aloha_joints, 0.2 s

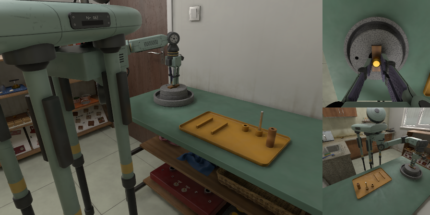R joints -47 104 80 97 75 98 -34, 731 -31 123, 0 0 -100, -32 -95 0, 22. Torso joints 601. Base. Camera -388 -573 474, 80 45 -39, 48 -88 -4
[-0.820, 1.812, 1.399, 1.700, 1.305, 1.706, -0.598, 0.18, 0.601, 0.000, 0.000, 0.000]

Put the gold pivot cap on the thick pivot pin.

[-0.822, 1.808, 1.404, 1.706, 1.310, 1.700, -0.600, 0.30, 0.601, 0.000, 0.000, 0.000]
